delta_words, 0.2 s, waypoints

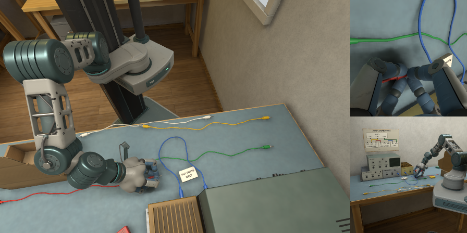R -83 641 132, 56 82 11, 70 -40 -59, 6, tips 0 -16 155, 9 0 152, 0 9 152, -17 0 155. Base. Camera 664, -1 85 53, 100 1 0

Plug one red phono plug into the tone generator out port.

R right 1 up 1 tipaway 0 close 6t500518490i480500486m500480486r528500481 B500500500
